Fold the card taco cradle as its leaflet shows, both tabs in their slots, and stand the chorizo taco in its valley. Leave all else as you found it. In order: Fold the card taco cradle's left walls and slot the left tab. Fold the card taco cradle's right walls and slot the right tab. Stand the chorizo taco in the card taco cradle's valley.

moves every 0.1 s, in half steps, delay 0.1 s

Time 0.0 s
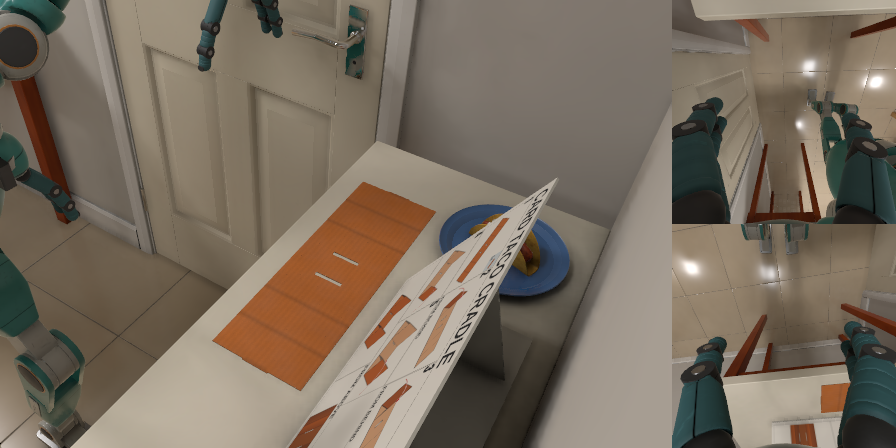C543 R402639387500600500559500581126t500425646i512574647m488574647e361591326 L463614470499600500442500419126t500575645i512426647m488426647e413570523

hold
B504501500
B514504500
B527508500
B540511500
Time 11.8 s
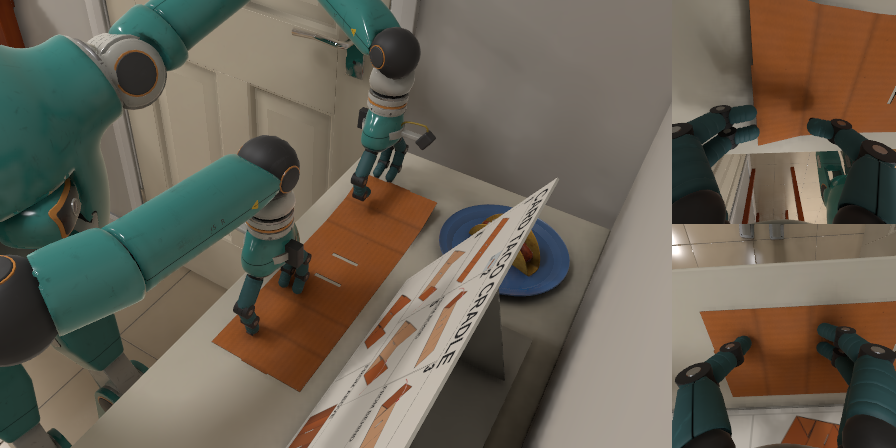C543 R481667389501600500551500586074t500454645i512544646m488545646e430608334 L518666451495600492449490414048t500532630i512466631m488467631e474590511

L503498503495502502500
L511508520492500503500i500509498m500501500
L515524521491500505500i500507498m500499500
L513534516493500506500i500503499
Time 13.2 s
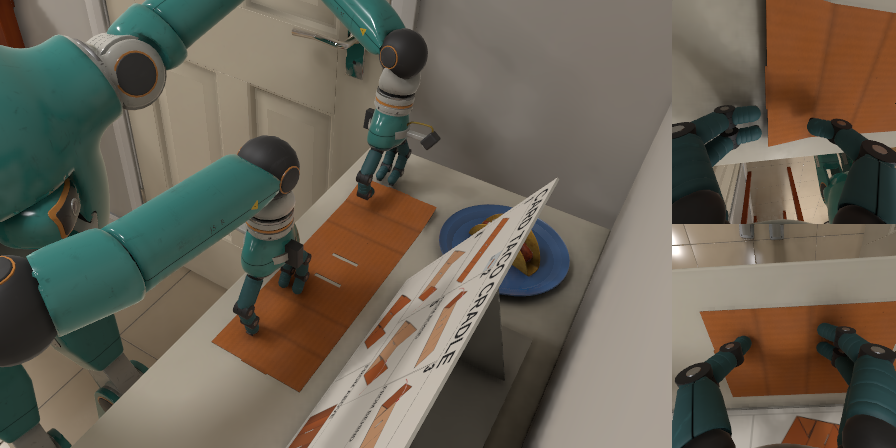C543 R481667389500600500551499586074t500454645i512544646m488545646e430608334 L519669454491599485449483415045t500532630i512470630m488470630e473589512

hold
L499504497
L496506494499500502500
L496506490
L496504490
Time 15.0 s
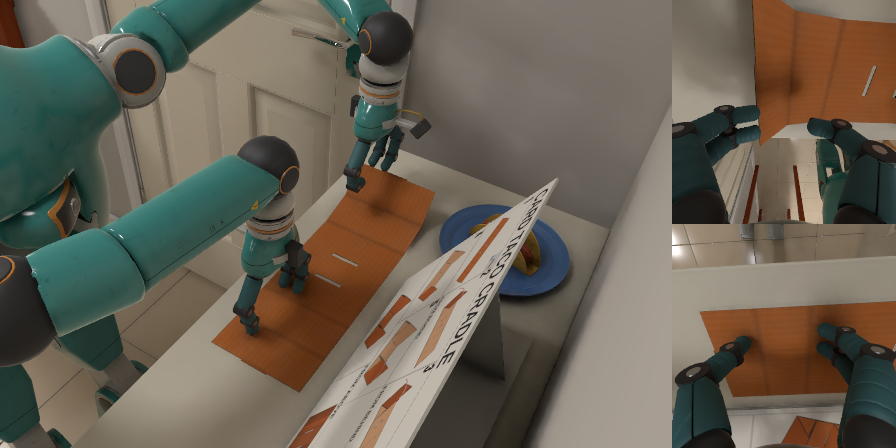C543 R481667389501600500551499586074t500454645i512544646m488545646e430608334 L514657446499600499449498414046t500532630i512469631m488469630e476593511

L480474464520500489500
R501512498 L479478461520500489500e557558445
L478482459519500490500e550534440
L480486459514500493500e538512442
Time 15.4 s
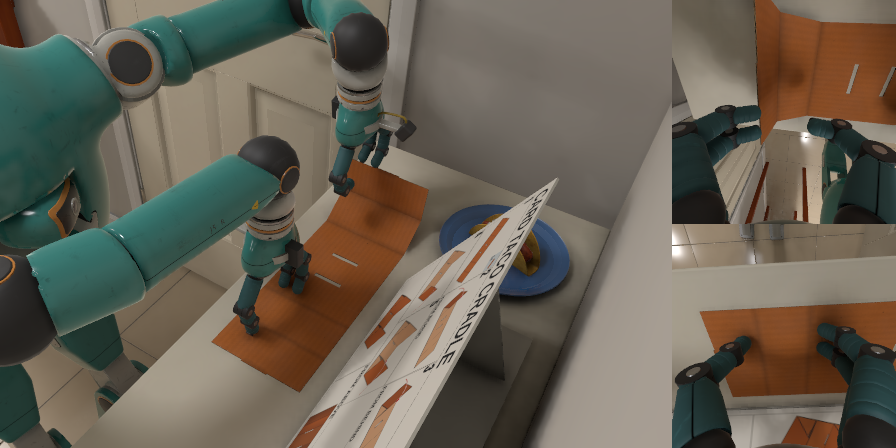C543 R481667389500600500551500586074t500454645i512544646m488545646e430608334 L510650438508599513449515415045t500532630i512470631m488469631e487609503

L486498475i500501499e519502469
L499508493e502494496
R500514500 L505522509e492486510
L513522516e482476523
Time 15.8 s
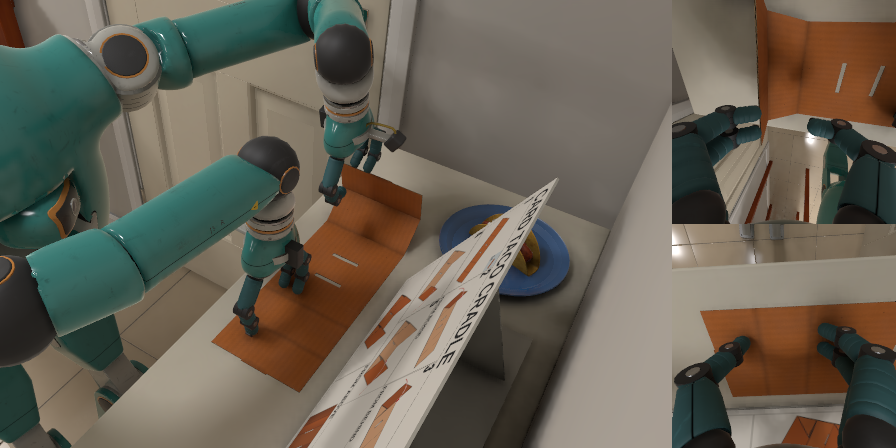C543 R481667389501600500551499586075t500453645i512545646m488545646e430608334 L508651434511598517450520416045t500532629i512470630m488469631e492610496

Rt500499500 L514526519495500502500
L512528518489500506500i500499500
L508528512485500509500
L504526506482500512500
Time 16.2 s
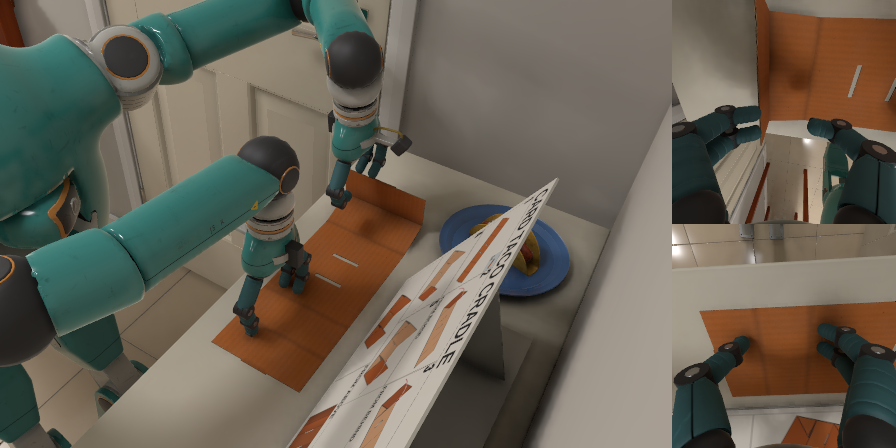C543 R481667389501600500551499586075t500453645i512544646m488545646e430608334 L510656438507599512449514415045t500532629i512470630m488469630e488606502

L504520502478500513500
L503514499478500513500
L500506496478500513500
L499504493480500511500m500499500
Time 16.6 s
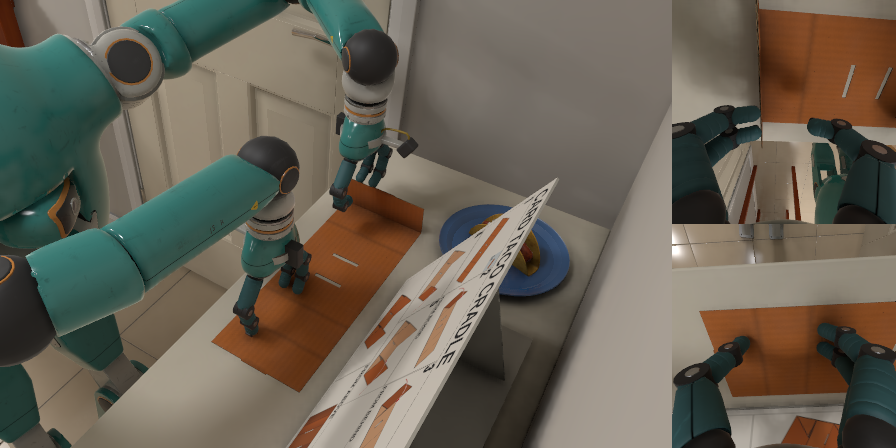C543 R481667389501600500551499586075t500453645i512544646m488545646e430608334 L510660438498600497449496414046t500532629i512469630m488469630e482601508

L497504492484500508500
L496510490486500507500
L494514487i500500501
L493518486m500501500
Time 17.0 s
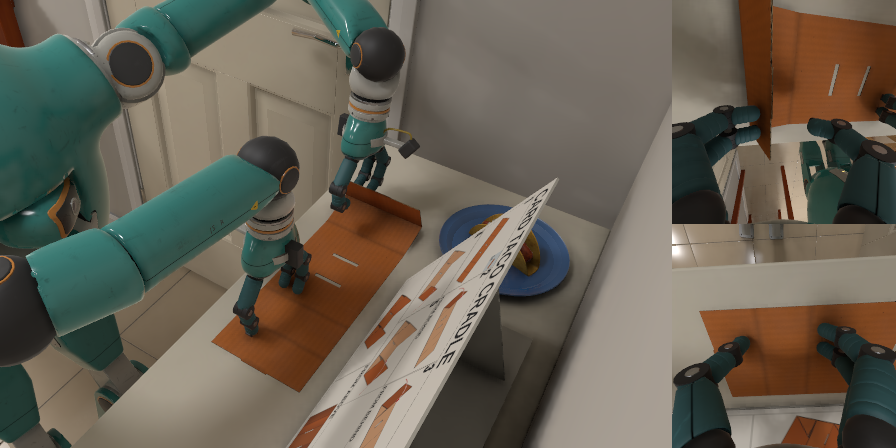C543 R481667389501600500551499586075t500453645i512544646m488545646e430608334 L509661436491599485450483415046t500532629i512469630m488468630e478597510

L496512490
hold
hold
L507496509497500501500t500502502i500497504m500497504
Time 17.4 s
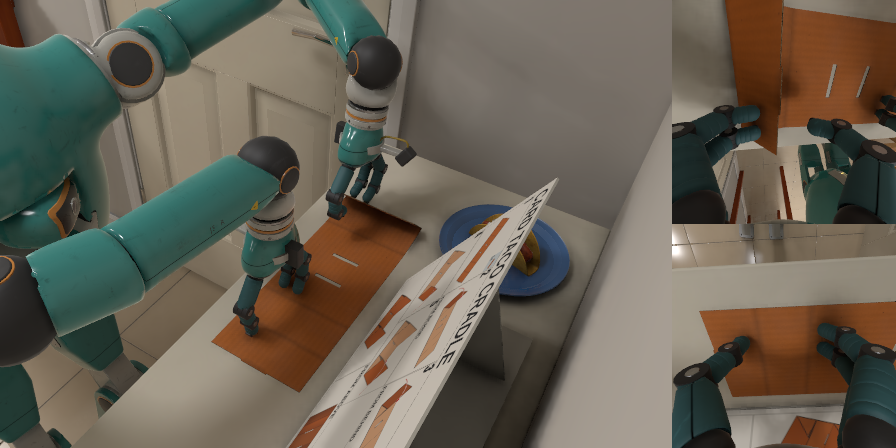C543 R481667389501600500551499586075t500453645i512544646m488545646e430608334 L508663434491599485450483415046t500532629i512469631m488469630e480599510

L512490518497500503500t500503503m500496504
L514494523497500503500t500506508i500491510m500491510
L513502520495502502500t500504505i500496505m500495506
L511510515494500504500t500509511i500491511m500492511
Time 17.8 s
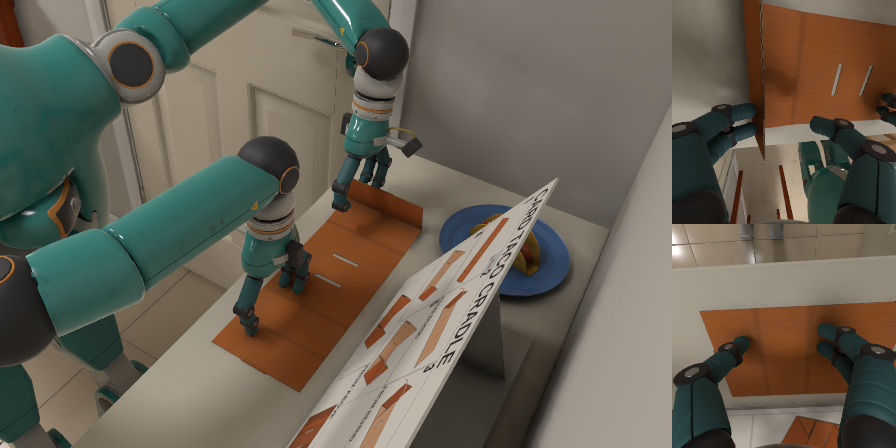C543 R481667389501600500551499586075t500453645i512544646m488545646e430608334 L510662438490598483450480416058t500537635i512462639m488462638e477595511

L508516507493500506500t500507509i500495507
L504520502491500505500m500497505
L499520497492500503500t500501502
L496512490495500502500
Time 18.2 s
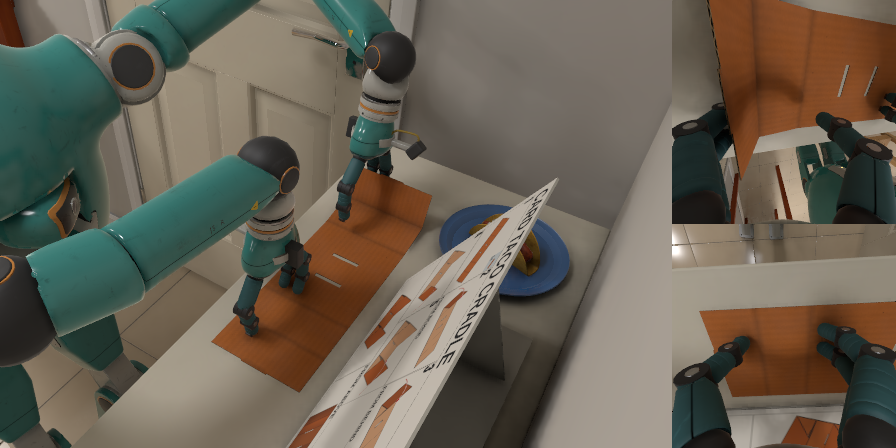C543 R481667389501600500551499586075t500453645i512544646m488545646e430608334 L511665439486596477451473417072t500545645i512455646m488455646e476594512

L492502484495500502500t500501500
L492494482495500502500t500501500
L492490484497500503500
L492482484494500504500
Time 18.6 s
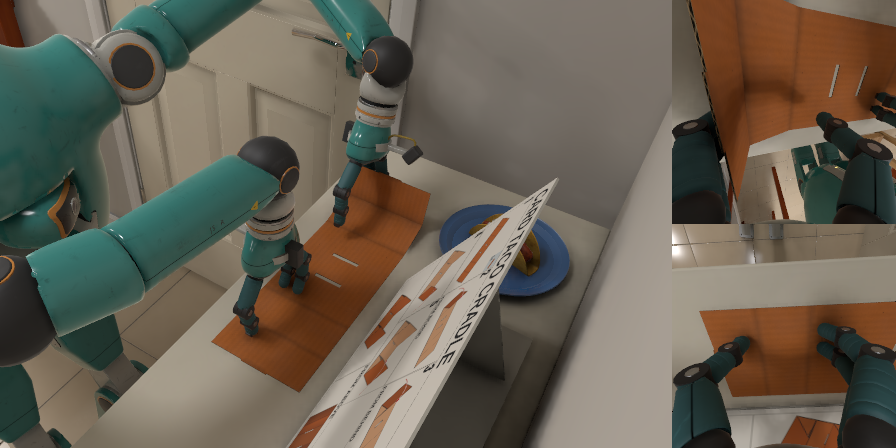C543 R481667389501600500551499586075t500453645i512544646m488545646e430608334 L509665436485595474451469418073t500545645i512455646m488456646e476594512

L492474484494500504500
L491470479497500503500
L488474476i500501500
L485478472
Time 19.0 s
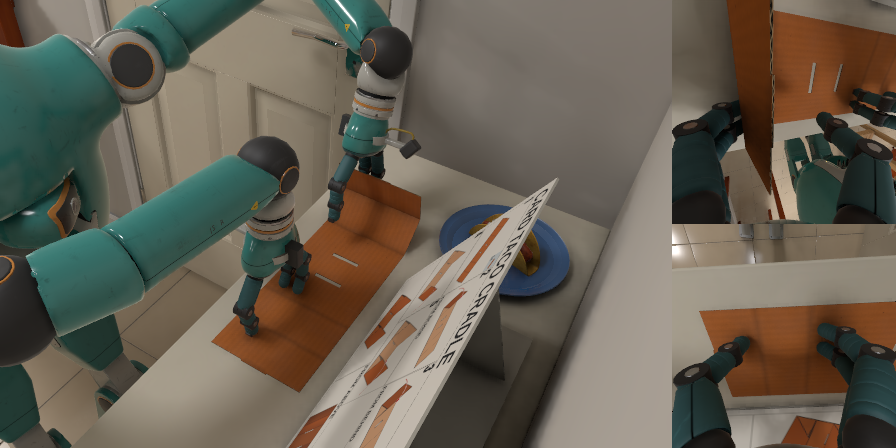C543 R481667389501600500551499586075t500453645i512544646m488545646e430608334 L506659432482594471452466419073t500545645i512455646m488455646e476594511

L484482470
L488488467501492503500m500502500
L490494466502484505500i500502500
L497500471503476508500m500502501
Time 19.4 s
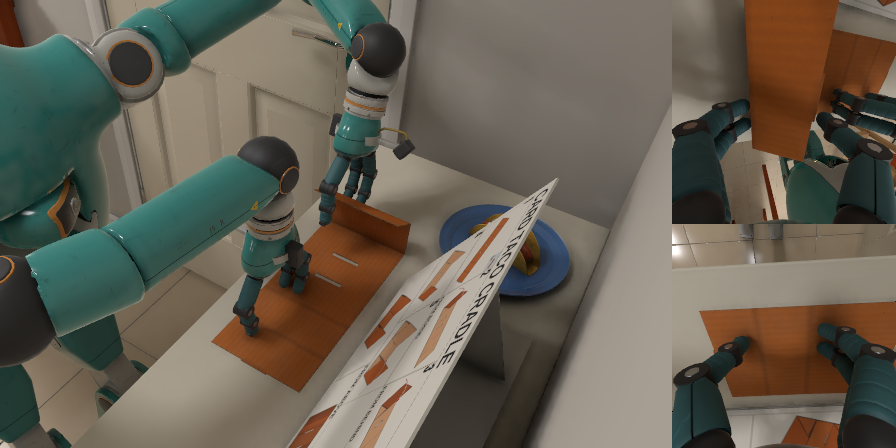C543 R481667389501600501551499586075t500453645i512544646m488545646e430608334 L503656425482594471456466417073t500545645i512455646m488455646e479598510

L502504475504470510500i500501500
L505508478510466508500
L506512481512466507500m500504500
L508512486514466503500
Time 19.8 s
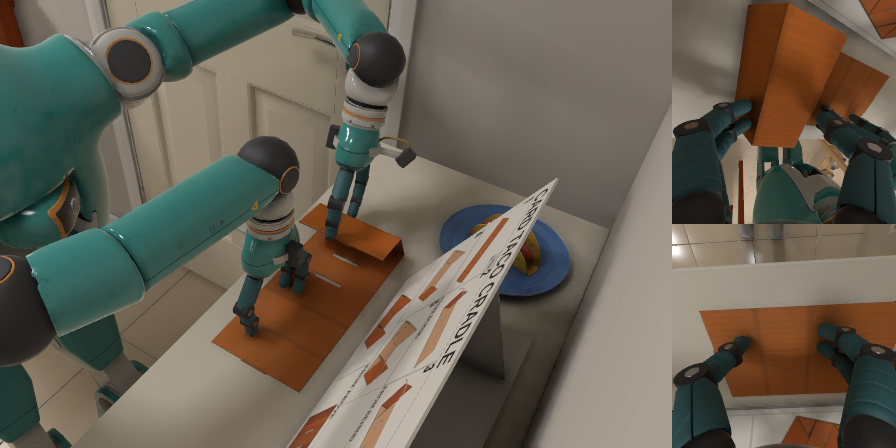C543 R481667389501600500551499586075t500453645i512544646m488545646e430608334 L503657420483595472478469407073t500545645i512456646m488454647e484604506

L510510491516466502500
L510510496518468499500
L513514501521470496500m500503500
L512516503523474492500
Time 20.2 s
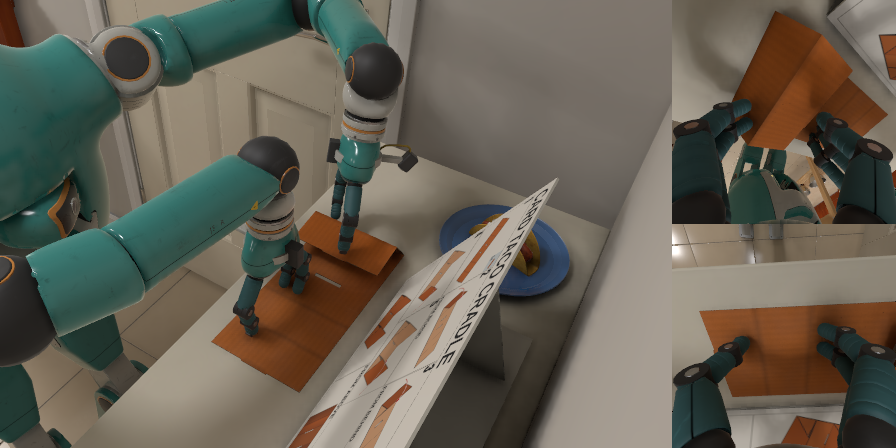C543 R481667389501600500551499586075t500453645i512544646m488545646e430608334 L505659418489598481502482402072t500545645i512456646m488456647e489609501

L511516505523478490500
L510518506522484489500
L510518508517490490500m500501499
L507518509m500500499
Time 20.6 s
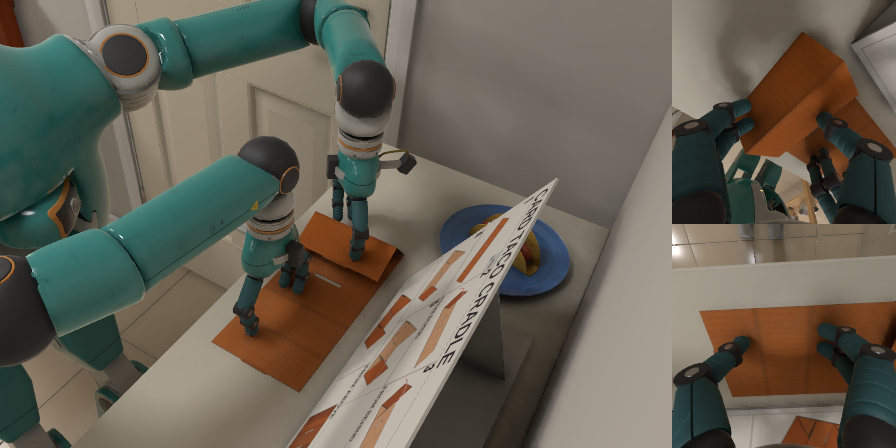C543 R481667389501600500551499586075t500453645i512544646m488545646e430608334 L507663420498600497516498401071t500546645i512456646m488458647e493612495

L507516509503498499500t500499500
L506516511m500499500
L507514509m500498500
L507510509
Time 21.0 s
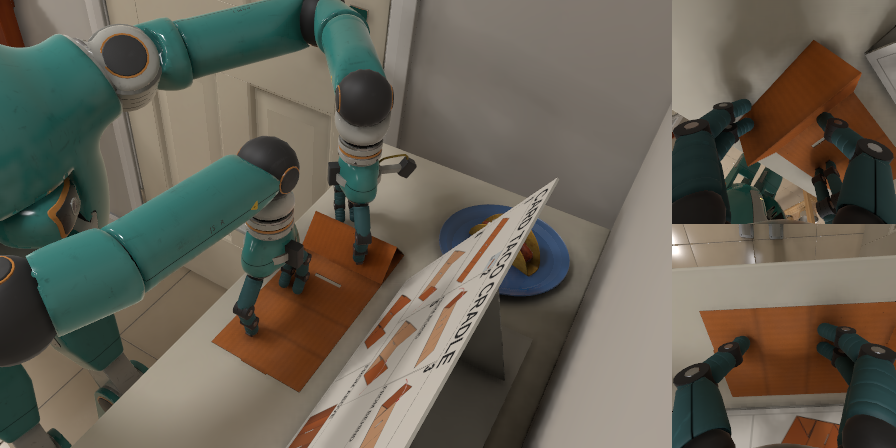C543 R481667389501600500551499586075t500453645i512544646m488545646e430608334 L509665422500600499518499402072t500546645i512456646m488458646e493613495

L509508510t500498501
R500512500 L510508513
L510508513t500497501
R500514500 L510510513t500496501
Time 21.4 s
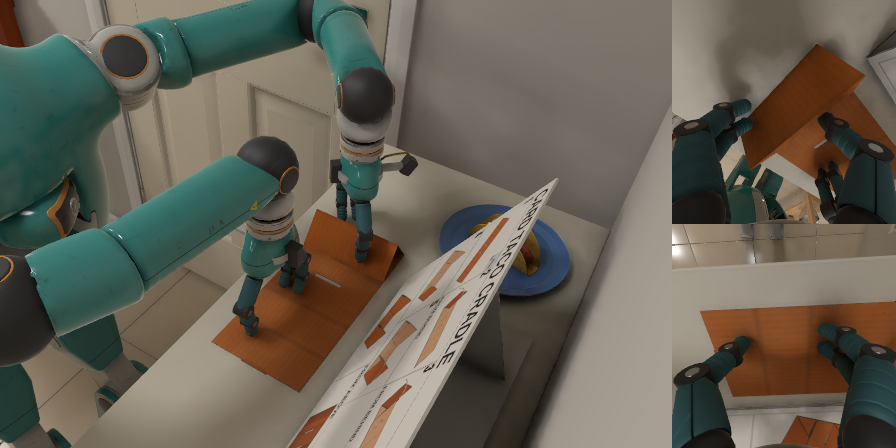C543 R481667389501600500551499586075t500453645i512545646m488546646e430608334 L509665423500600498517498401074t500547645i512456646m488456646e492612497

L510510513
L510510513t500495501
L508510512
L507508509
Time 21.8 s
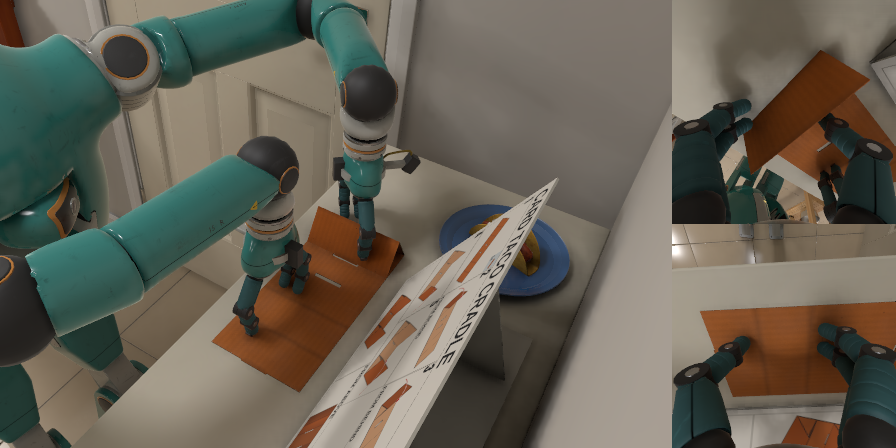C543 R481667389501600500551499586075t500453645i512545646m488546646e430608334 L510666424500600498517498401074t500547646i512456646m488456646e491611498

Lt500494500
Lt500493500
Lt500492500
hold
Lt500492500
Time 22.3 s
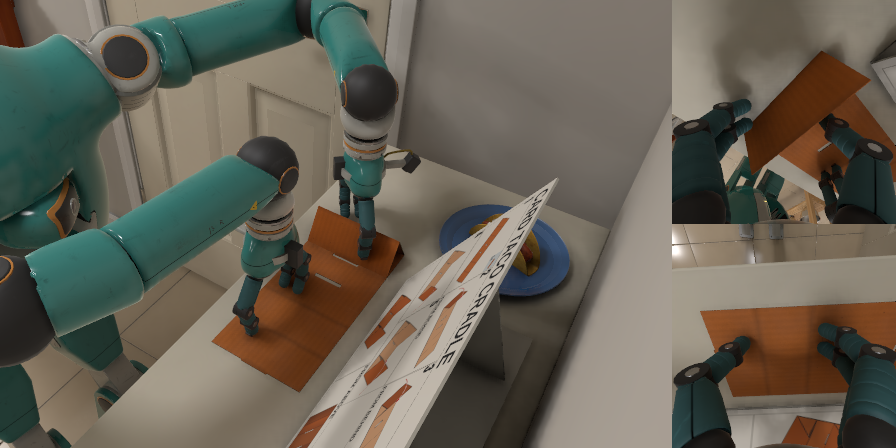C543 R481667389501600500551499586075t500453645i512545646m488546646e430608334 L510666425500600498516498401074t500547646i512456646m488456646e491611498

Lt500492500
L504508502
L499508497t500491500
L496508494
R500512500 L496506494
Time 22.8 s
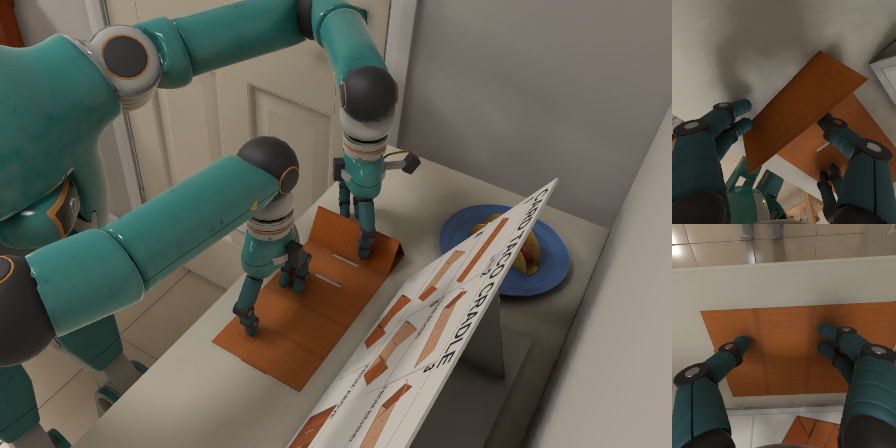C543 R481667389501600500551499586075t500453645i512545646m488546646e430608334 L510666424500600498517498401071t500544645i512456646m488456646e491611498

R500500500 L498492495
R500486500t500506499i500496500m500497501 L499478497502498501500t500497500
R501472498500500500500t500516498i500489499m500489500 L500468500496486500500t500501500
R498466495503500499500t500526495i500480497m500481498 L497464501490474503500t500505500
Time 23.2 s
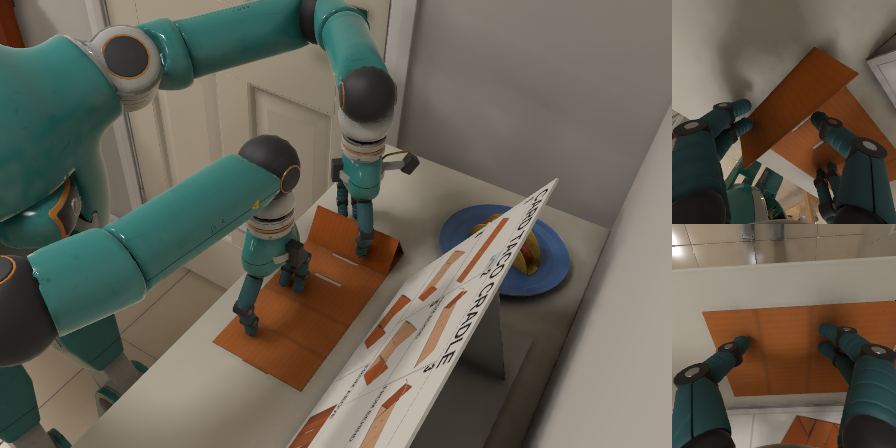C543 R481666389500600500551500586075t500453645i512545646m488546646e430608334 L510664423500600500518500402065t500539646i512456646m488456646e492612496

R492478493t500500496i500497494m500497495 L497474501490476503500t500506500
R494492493t500497492i500496485m500495484 L500488500496488500500
Rt500497488i500500487m500498486
Rt500509493i500500501m500499501
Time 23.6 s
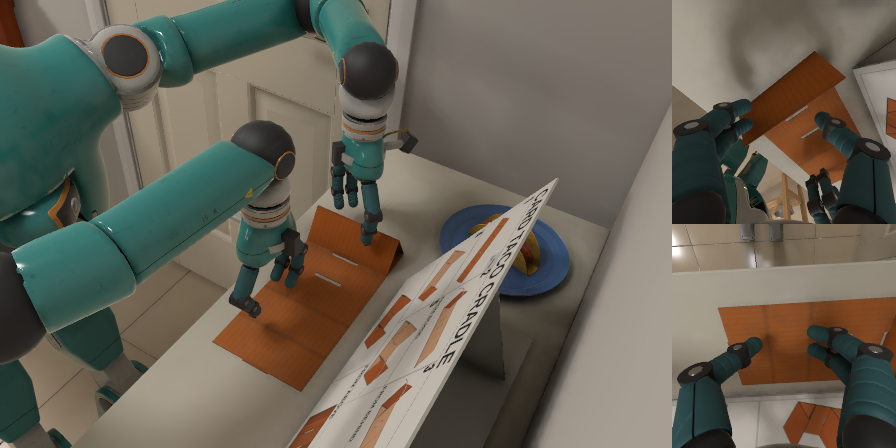C543 R480661387501600501551498586051t500465640i512532639m488534640e429605332 L509658423500600494533494406070t500544646i512456646m488456646e490609499

R500500500t500495502i500504501m500504502 L500500500
Rt500495501i500500497m500500497
Rt500496497m500499493
Rt500503494i500498496m500498495
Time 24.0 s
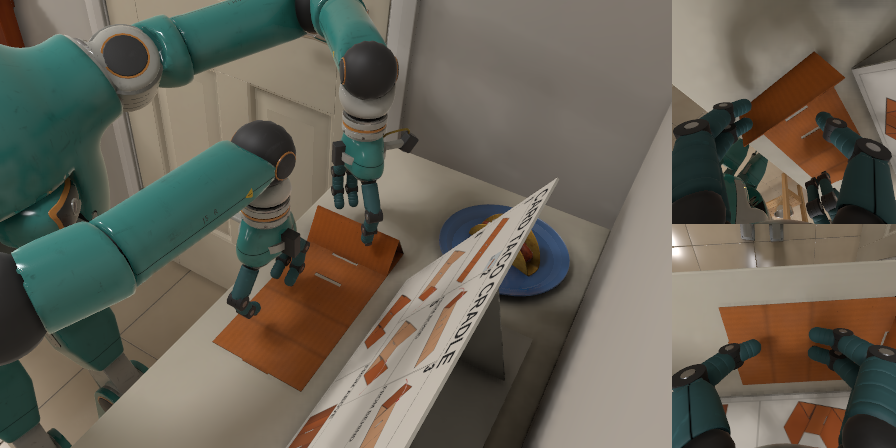C543 R480661387501600501551499586051t500465636i512533634m488533636e429605332 L509658423500600494533494406071t500545646i512456646m488456646e491608499

Rt500509495i500496499m500496499
R496502494t500502498i500499500m500501500 L500494500496490500500
R488502482503500499500t500503500i500496499m500496499 L499484502491478501500
R482502475503500497500t500497500i500502500m500501499 L499476502490472503500
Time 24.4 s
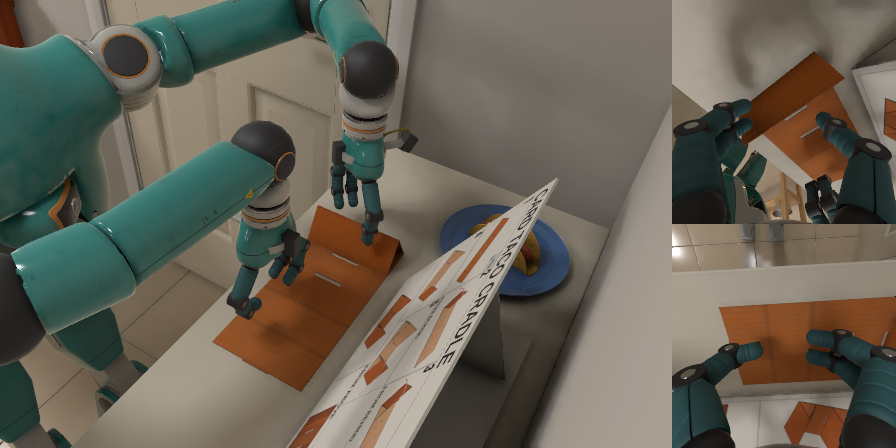C543 R480661387501600501551499586042t500471629i512529631m488530631e429605331 L510657423500600493536493407071t500545646i512456646m488456646e490608499

R482502471503500497500t500498500m500501500 L500472500488468502500
R482502471504500500500 L507472499488468502500
R482502471504500500500 L512476496488470502500
R483506474503500499500 L517484494488470502500
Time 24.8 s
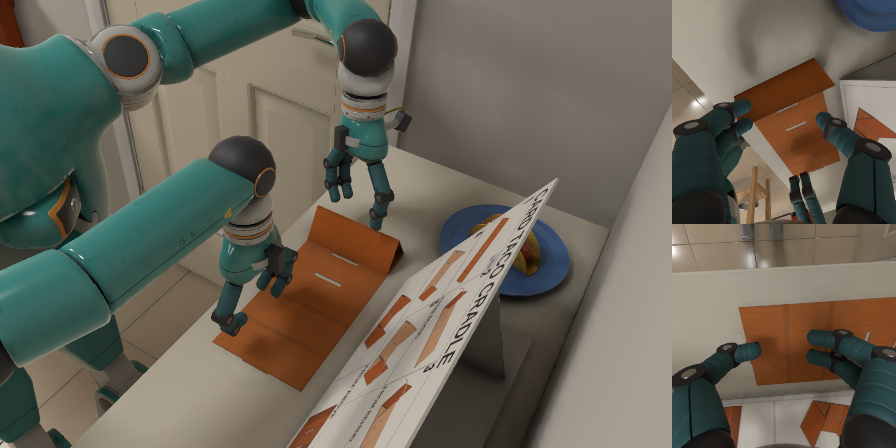C543 R476661381503600504551495586045t500468629i512531631m488530631e425606323 L510652423501599485556487418071t500545646i512456646m488456646e487604503

R485512474503500497500 L523492492488470502500
R486518481 L520504493490470503500
R492522488503500499500 L515514495490470503500
R498522495504500500500 L507518499488470502500
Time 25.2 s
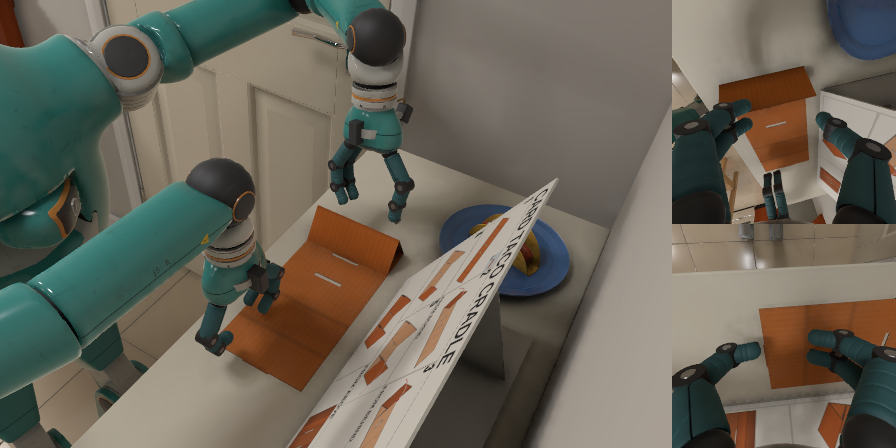C543 R472664376504600506551492586046t500468629i512531631m488531631e421608316 L514650421504597477574482435071t500545646i512456646m488456646e486603504

R500518500504500500500 L502516501489470500500
R500510500 L500508500491478501500
R500504500501500498500 L500502500
hold
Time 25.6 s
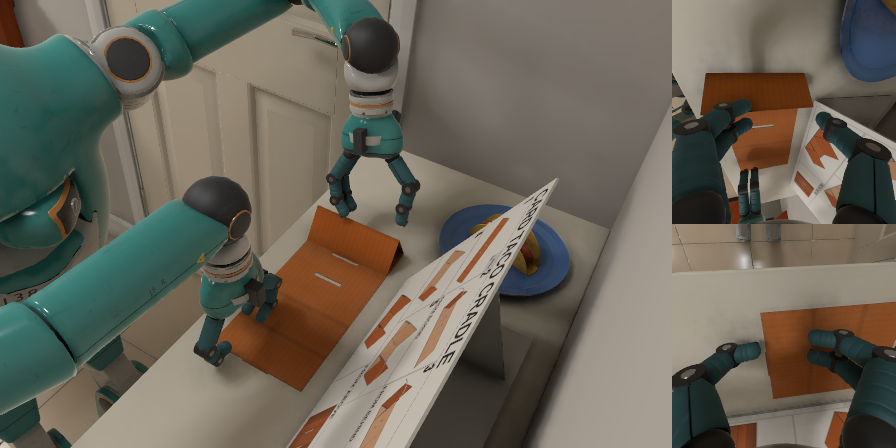C543 R472668375505599509551490585046t500468629i512531631m488531631e420611314 L515653421509595471586478454071t500545646i512456646m488456646e482600507

hold
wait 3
L497500501
hold
hold
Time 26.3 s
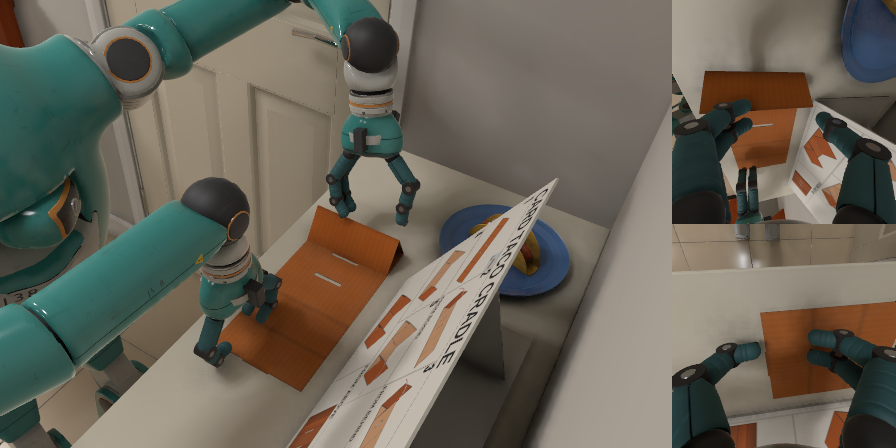C543 R472668375506599509551489585046t500468629i512531631m488531631e420611314 L515653421509595471586478454071t500545646i512456646m488456646e482600508

hold
L501508498
L503520499
L503524499501500498500
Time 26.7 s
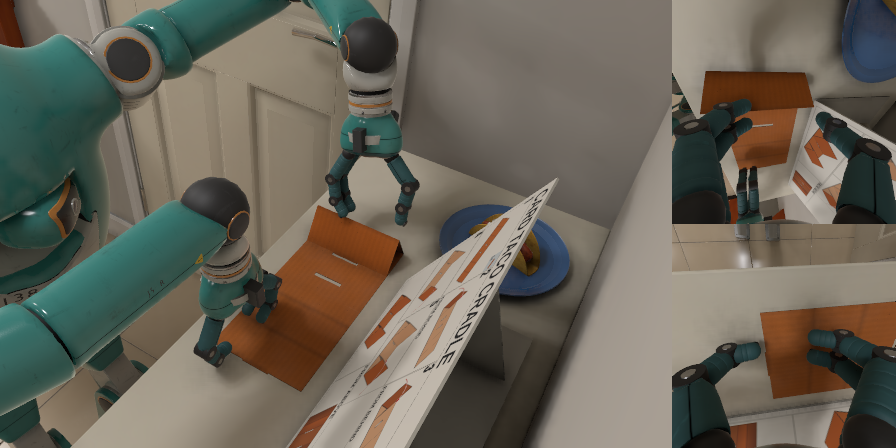C543 R472668375506599509551489585046t500468629i512531631m488531631e420611314 L515653421509595471586478454071t500545646i512456646m488456646e482600508

L501522498
L500518500
L502516501502498501500i500499501m500499501
Li500498501
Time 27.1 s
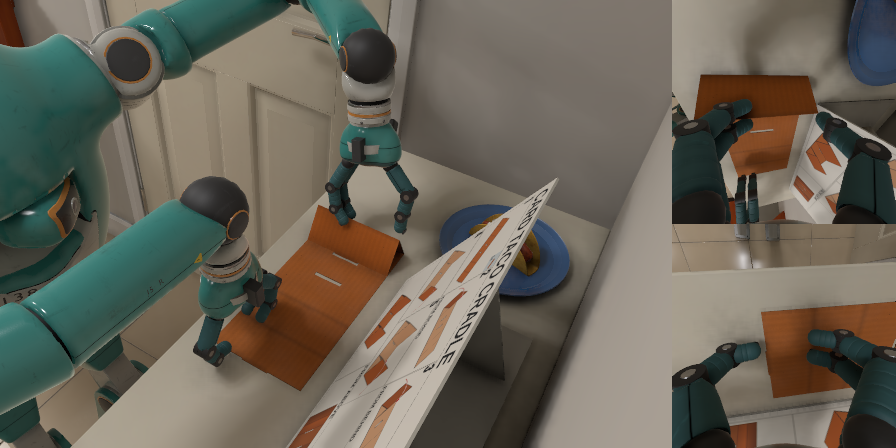C543 R472667375506599509551489585046t500468629i512531631m488531631e420611314 L515656421509595471586478454070t500545646i512458646m488457646e482601507

L503514499i500497501
hold
Li500497501m500497501
Li500496501
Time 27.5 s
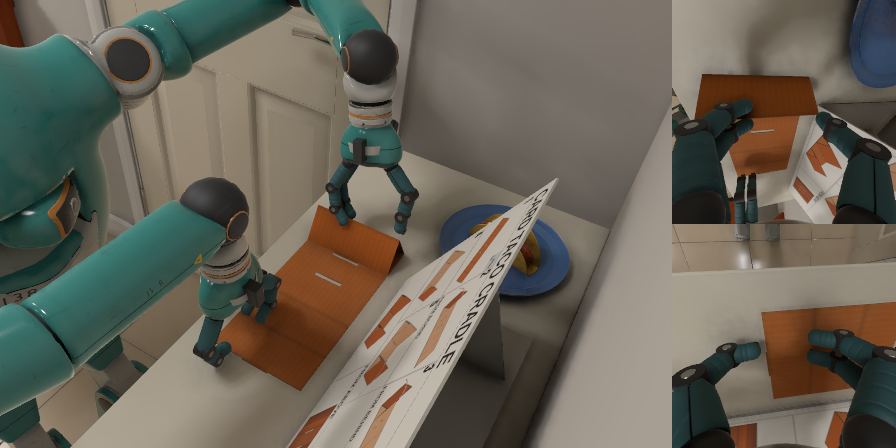C543 R472668375506599509551489585046t500468629i512531631m488531631e420612314 L515657421508596472586479454070t500545646i512458646m488457646e483601507

R503504499 Lm500497502
R503508499
R502510501499500502500 L503512499i500495502m500496502
R502508501 Lm500496501
R500508500 L500510500i500495501
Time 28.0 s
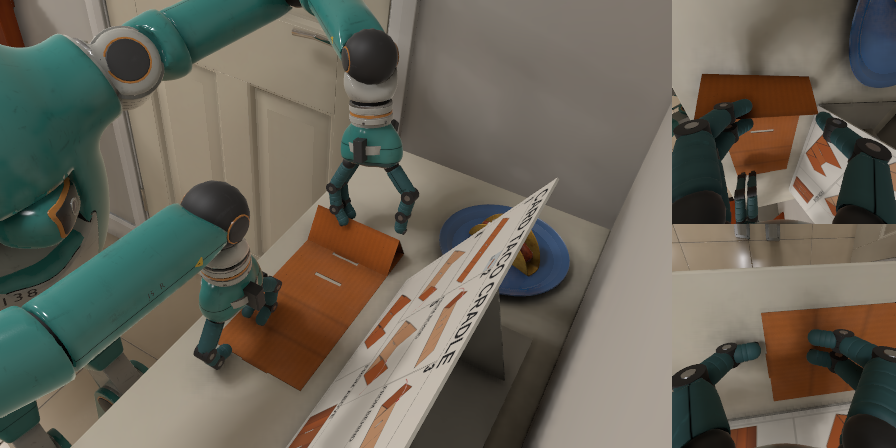C543 R472669375505599509551490585046t500468629i512531631m488531631e420612314 L515656421508596472586479454071t500545646i512457646m488457647e483602507

R501510498 L500512500499500497500
R503510499
R502510501 L500510500
R500510500e500498500 Lm500497500
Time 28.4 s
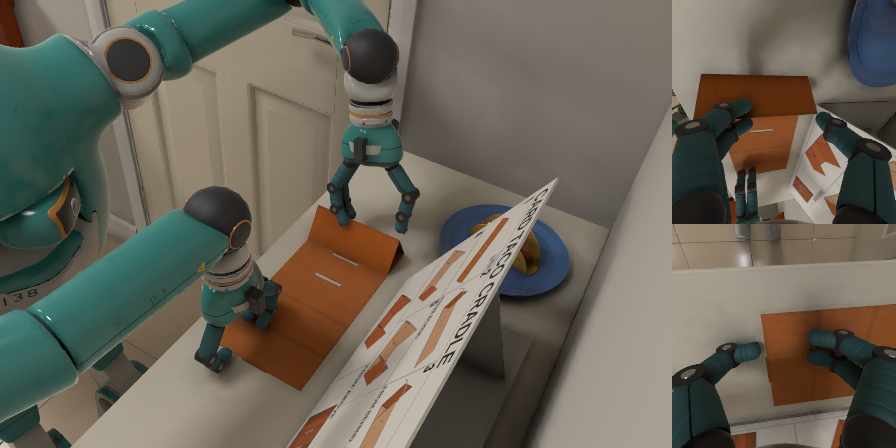C543 R472671375505599509551490585046t500468629i512531631m488531631e420613314 L515656421508596472586479454071t500545646i512457647m488456647e483601507

R502500501
R502498501 Li500495500
Lm500497499
hold
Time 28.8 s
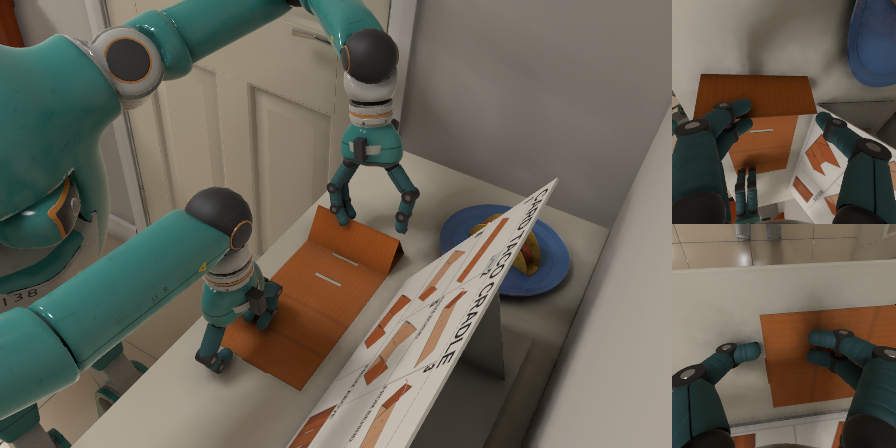C543 R472671375505600509551490585046t500468629i512531631m488531631e420613314 L515656421509596472586479454072t500545646i512456647m488456647e483601507

hold
Lm500497500
hold
R501502503
R504502506
R505502509
R505502509 L499512502
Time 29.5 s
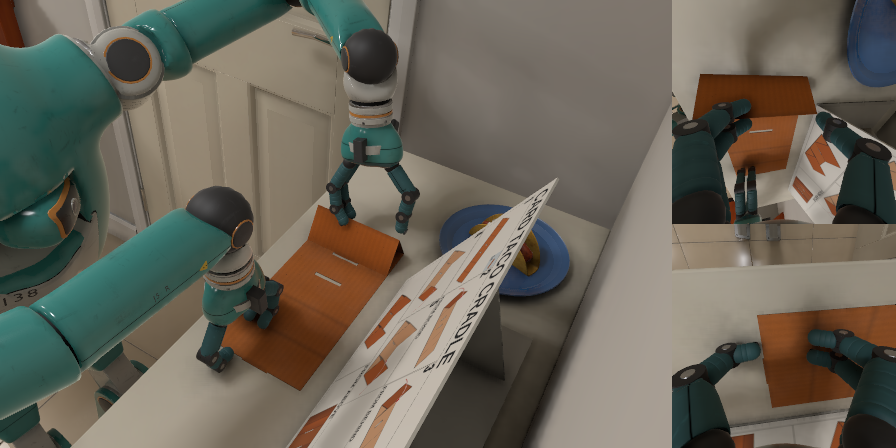C543 R473671376505599509551490585046t500468629i512531631m488531631e421613314 L516656421509596472586478454072t500545646i512456646m488456646e483601507

R505502509
R500500500 Li500495501m500498500
L500512500
hold
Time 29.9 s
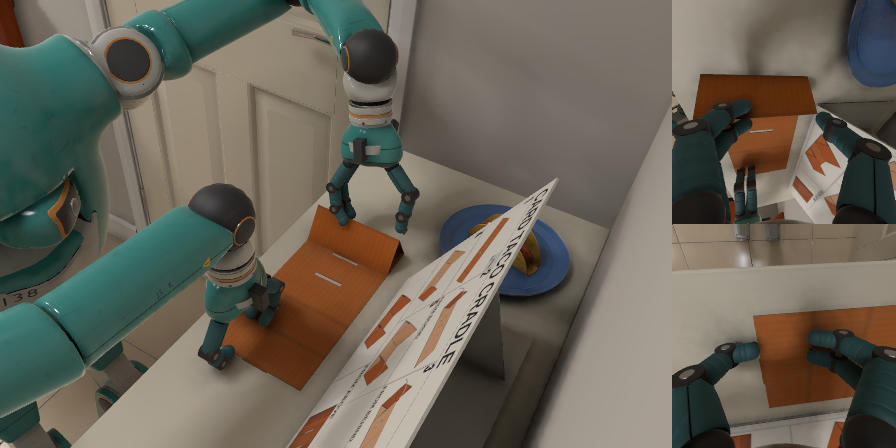C543 R473671376505600509551490585047t500467629i512531631m488531631e421613315 L515656421509596472586479454071t500545646i512456646m488456646e483601507

Rt500501500
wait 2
R504502502
R507500505
R506494507 Lm500497501
R504486506t500502500 Li500494502
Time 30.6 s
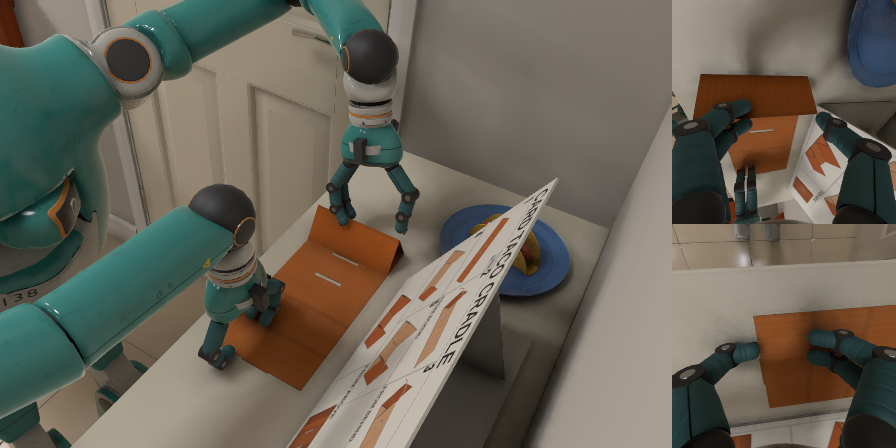C543 R473671377505600509551490585047t500467630i512531631m488531631e421613316 L515656421509596472586479454071t500545646i512456646m488456646e483601507

R504480506
R506476507t500504499
R507476509t500505499 L500512500
R508476512 Li500494501
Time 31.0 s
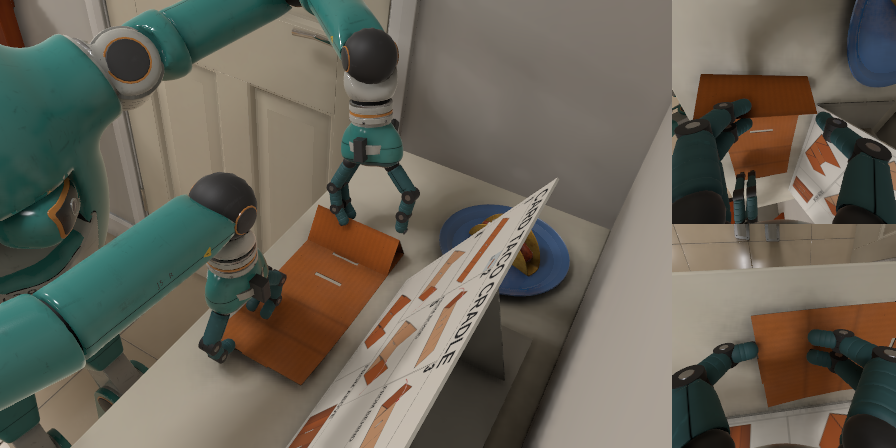C543 R473667377505600509551490585049t500465630i512531631m488531631e422611316 L515656421509596472586479454071t500545646i512456647m488456647e483601507

R509478515t500506498 Lm500498500
R509484515t500507498 L498512499
R500496500503500497500 Li500494500
R490508481507500494500t500507498 Lm500498499
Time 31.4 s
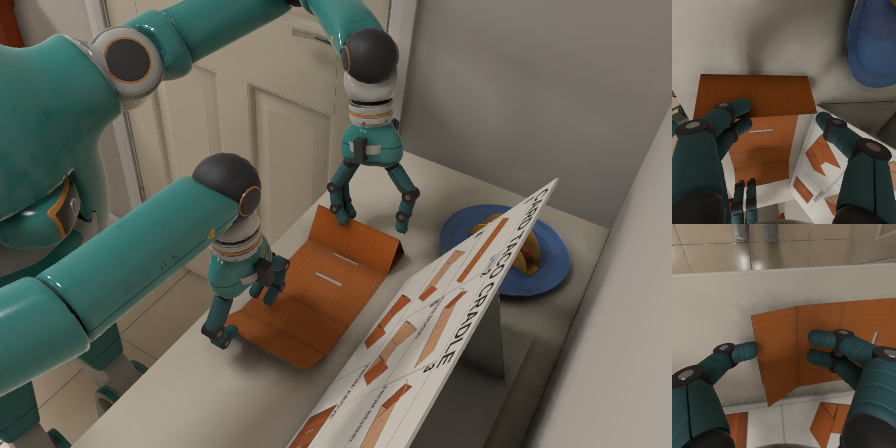C543 R474662379505600509551490585048t500466630i512531631m488531631e423608318 L516656421509596472586479454072t500545646i512456647m488456647e483601507

R488524476509500495500 L499510497
R492534482508500497500t500501500
R495524491505500498500t500497501
Rt500496501 L498510499
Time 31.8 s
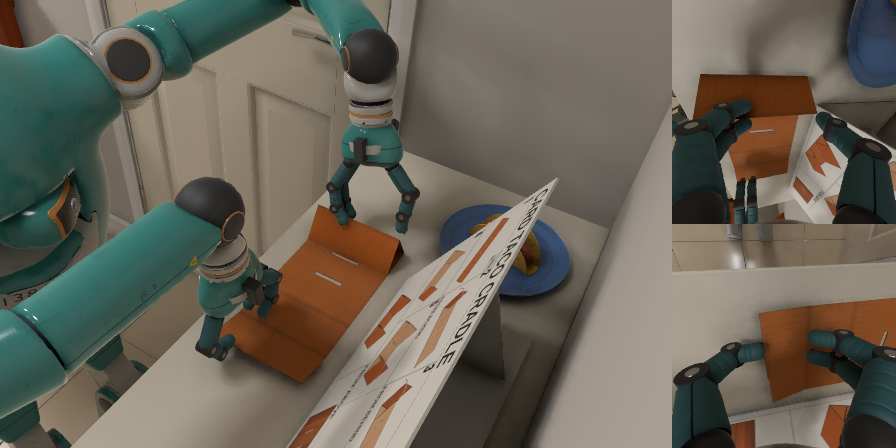C543 R472667375508599514551484585042t500472628i512531631m488531631e419613311 L516656421509596472586479454072t500545646i512456647m488455646e483601507

hold
hold
Rt500499500 Lm500499501
R504500502
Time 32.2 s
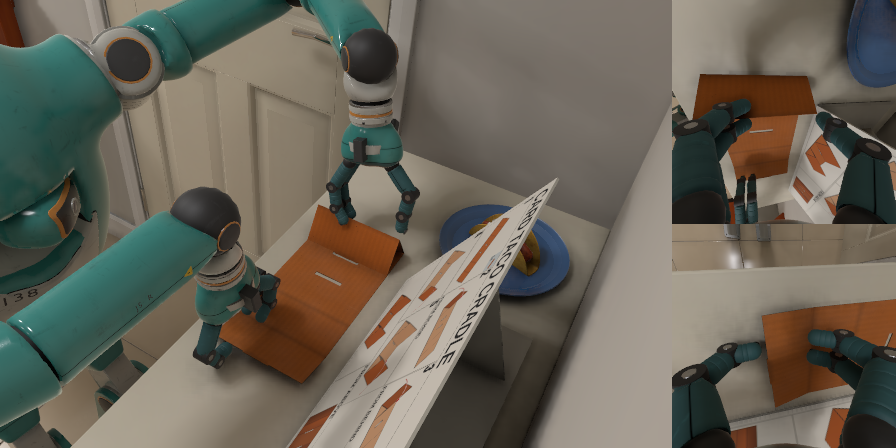C543 R472668375509598515550483585045t500469629i512531631m488531631e418613311 L516656421509596472586478454072t500545646i512456646m488455646e483601507

R506502507
R507504509
R504502506
Lm500499501
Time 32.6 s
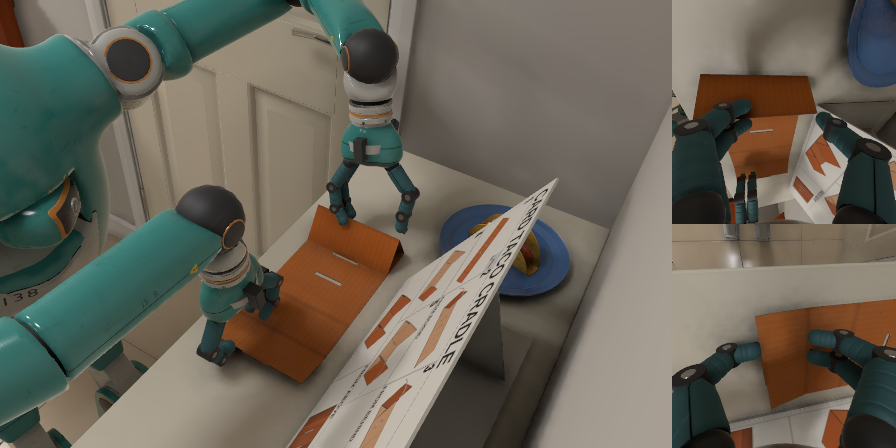C543 R473668377509599515550483585046t500468629i512531631m488531631e419614312 L515656421509596472586479454072t500545646i512456647m488456646e483601507

hold
hold
R503502503
R502502505 Lm500499500
Lm500499500
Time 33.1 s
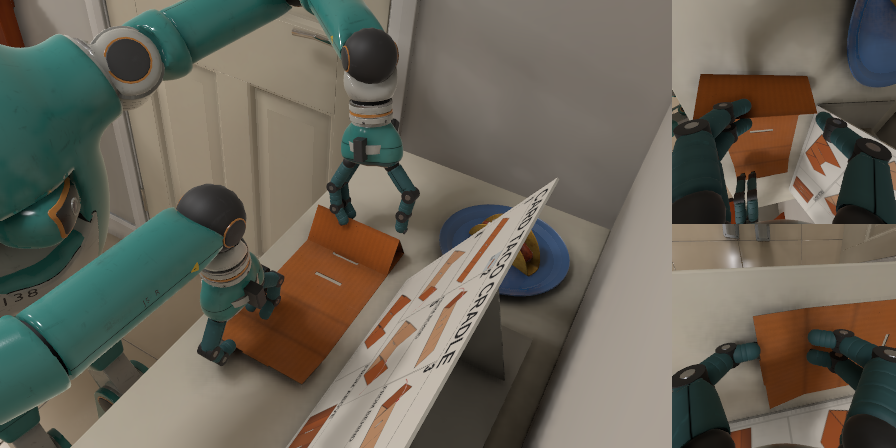C543 R473668377509599515551483585047t500467629i512531631m488531631e419614312 L515656421509596472586479454072t500545646i512456647m488456647e483601507

Lm500499500
Lm500500501
Rt500502500 Lm500501500
Lm500501500
R498500495 Lm500501500
R494498489 Lm500501500
R496498490 Lm500500501
